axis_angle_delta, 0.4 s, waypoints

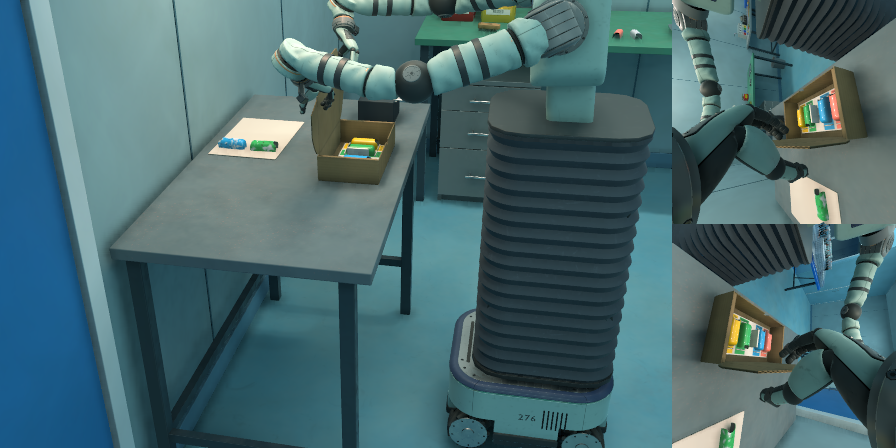R 590 -153 207, 35 36 -87, -71 70 0, 50, tips 12 8 105, 18 71 105, 3 71 105. L 591 146 207, 35 -36 -87, 71 70 0, 50, tips 13 -8 105, 18 -71 105, 3 -70 105. Base. Camera 121 1932 876, 20 -86 -47, -98 -22 -2

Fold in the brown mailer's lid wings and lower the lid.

right position: -0.1 0.8 -2.5; rotation: 0.01 -0.02 -1.00 9.7; gripper: 5.0; thumb: 0.0 0.0 0.0; index: 0.0 0.0 0.0; middle: 0.0 0.0 0.0
left position: -0.2 -0.6 -2.5; rotation: 0.00 0.02 1.00 9.7; gripper: 5.0; thumb: 0.0 0.0 0.0; index: 0.0 0.0 0.0; middle: 0.0 0.0 0.0
base: 0.0 0.0 0.0
